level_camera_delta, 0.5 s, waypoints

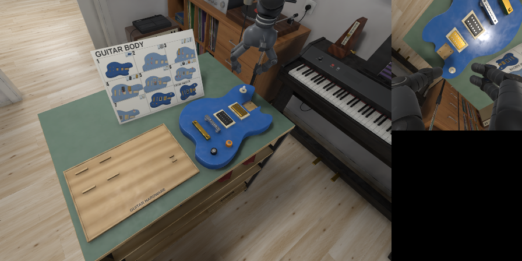R 236 482 659, 0 100 1, -99 0 16, 59, tips 0 -42 167, 15 40 169, -15 41 169. Base. Camera 699, 4 81 59, 100 -5 0

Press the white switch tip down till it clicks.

R490501475499500499501t500500500i500500500m500500500 B500500500
